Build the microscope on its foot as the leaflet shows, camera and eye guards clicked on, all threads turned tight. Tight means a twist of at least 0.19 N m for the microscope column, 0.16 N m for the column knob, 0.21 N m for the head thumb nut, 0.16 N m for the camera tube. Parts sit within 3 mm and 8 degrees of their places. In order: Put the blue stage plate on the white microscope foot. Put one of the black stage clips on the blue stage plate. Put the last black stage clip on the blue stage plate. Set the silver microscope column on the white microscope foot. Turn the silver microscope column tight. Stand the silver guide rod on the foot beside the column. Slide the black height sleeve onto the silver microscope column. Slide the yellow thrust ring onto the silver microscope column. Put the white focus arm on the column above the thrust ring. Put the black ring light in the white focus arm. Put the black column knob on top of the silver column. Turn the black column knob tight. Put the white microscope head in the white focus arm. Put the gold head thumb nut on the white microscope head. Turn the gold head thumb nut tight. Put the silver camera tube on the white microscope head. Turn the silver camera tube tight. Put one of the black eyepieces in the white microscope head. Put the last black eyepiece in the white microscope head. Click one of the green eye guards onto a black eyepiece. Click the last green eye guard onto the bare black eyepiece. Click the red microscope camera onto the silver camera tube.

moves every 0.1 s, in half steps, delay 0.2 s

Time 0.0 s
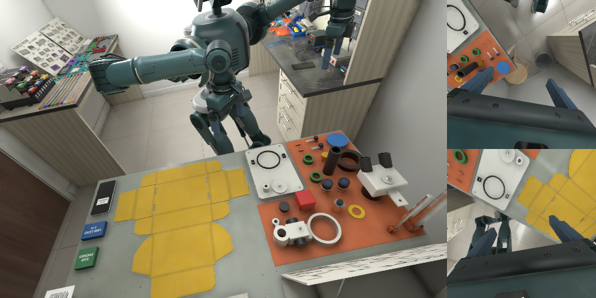C547 R490607375500600499439499420110e415558381 L583596434500600501561500579110e591551508

hold
B500500497
B501500488
B502501477
B502501465
B503501455
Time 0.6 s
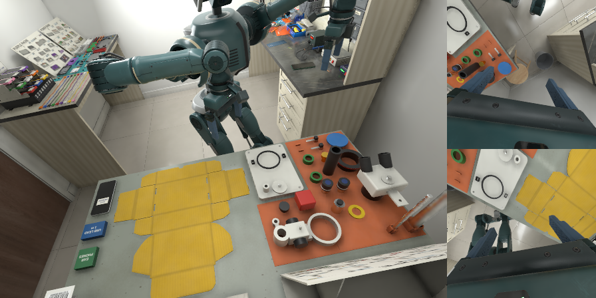C547 R486607374500600499437499423110e411558383 L582596430500600501564500577110e591551504

B504501446
B504501438
B504501431
B505501427
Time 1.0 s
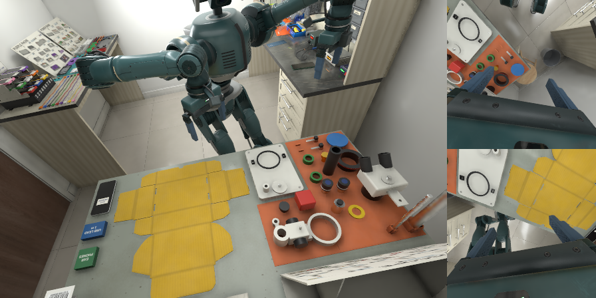C547 R465607375500600499423499436110e396558395 L570596412500600501577500564110e593551486

B506501424
B505502423
B505502423
B505501426
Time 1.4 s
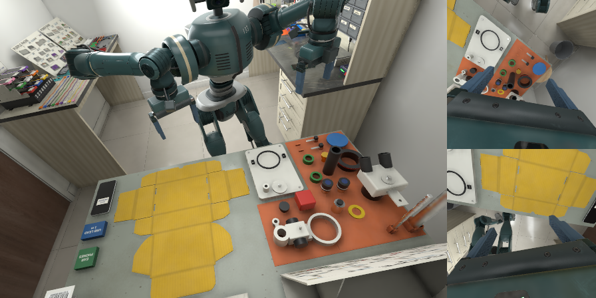C547 R443607379500600500412500453110e377558416 L553596394500600501588500547110e590551459

B505501430
B504501436
B504501443
B503501452
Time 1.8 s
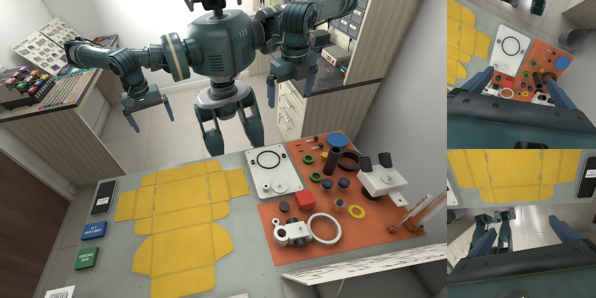C547 R421607389500600500404500473110e365558439 L531596380500600501596499527110e581551436

B502501463
B502501474
B501500485
hold
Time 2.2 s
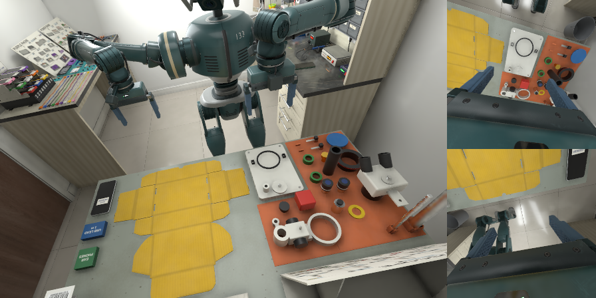C547 R410607397500600500401500484110e360558453 L518596375501600501599499515110e575551424

hold
hold
hold
hold
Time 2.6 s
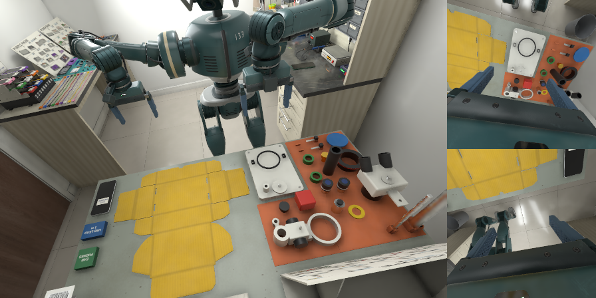C547 R409607397499600500401499485110e360558454 L517596375500600500599500514110e574551423

L522516508500496500496
L549536516500490500492
L574556523500486500500
L590568528500482500496
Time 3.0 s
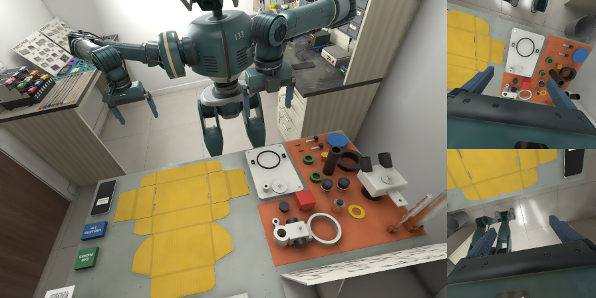C547 R409607397499600500401499485110e360558454 L524602377500600500598500519102e579552425

L597572532500480500500
L599574533500480500500e579534555
L599574533500482500500e572534560
L599572533500482500500e565540560
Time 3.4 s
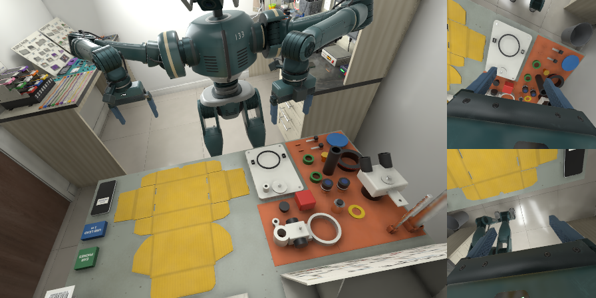C547 R409607397500600500401500485110e360558454 L543616383500600500595500531098e598560435

L599572533501480498500e560540563
L599574533501480498500e553540565
L599574533500482500500e546540567
L598574535500482500500e539538567
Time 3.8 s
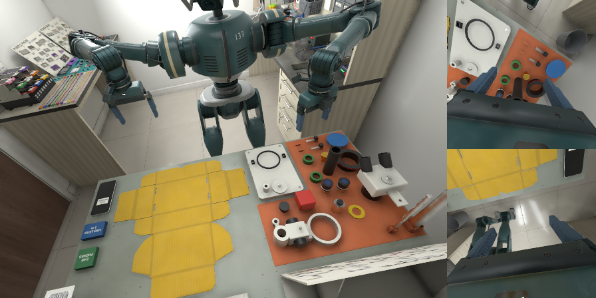C547 R409607397500600500401499485110e360558454 L564632390500600500589500545098e611569449

L596574533500480500500
L593572531500482500500
L580560525501484498500
L559546519501488498500
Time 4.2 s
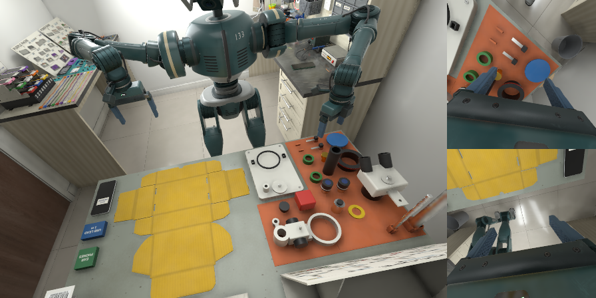C547 R409607397500600500401500485110e360558454 L585648398499600500582500557098e619577464

L532532511
L512522504498498499500
L502512501
hold
